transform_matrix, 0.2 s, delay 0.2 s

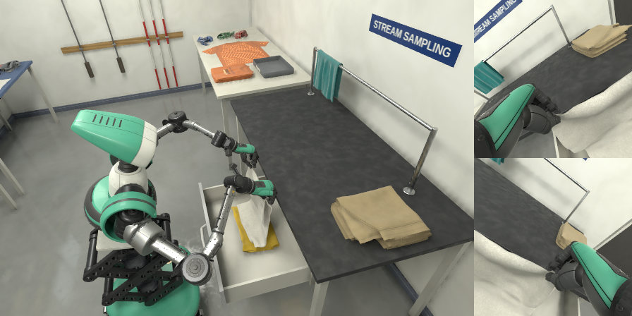R 619 -154 923, 22 10 -97, 98 -1 22, 0, tips 15 37 125, 22 51 126, 5 53 124, -12 47 122, -27 49 109. L 626 69 923, 22 -11 -97, -98 2 -22, 0, tips 15 -36 124, 22 -51 126, 3 -49 123, -12 -47 122, -28 -49 109. Base. Camera 330 -972 1830, 16 77 -62, 96 -26 -7
right matrix: -0.012 0.976 0.216 0.619 0.995 -0.010 0.101 -0.154 0.101 0.216 -0.971 0.923; gripper: 0.000; thumb: 0.015 0.037 0.125; index: 0.022 0.051 0.126; middle: 0.005 0.053 0.124; ring: -0.012 0.047 0.122; little: -0.027 0.049 0.109
left matrix: -0.043 -0.975 0.216 0.626 -0.994 0.020 -0.109 0.069 0.102 -0.219 -0.970 0.923; gripper: 0.000; thumb: 0.015 -0.036 0.124; index: 0.022 -0.051 0.126; middle: 0.003 -0.049 0.123; ring: -0.012 -0.047 0.122; little: -0.028 -0.049 0.109
base: 0.000 0.000 0.000

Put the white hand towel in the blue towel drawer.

right matrix: -0.017 0.972 0.233 0.642 0.994 -0.008 0.105 -0.154 0.104 0.234 -0.967 0.896; thumb: 0.021 0.079 0.101; index: 0.018 0.027 0.114; middle: 0.005 0.044 0.120
left matrix: -0.045 -0.972 0.232 0.648 -0.994 0.019 -0.112 0.069 0.104 -0.235 -0.966 0.896; thumb: 0.021 -0.079 0.101; index: 0.018 -0.026 0.113; middle: 0.004 -0.041 0.119; little: -0.028 -0.050 0.109
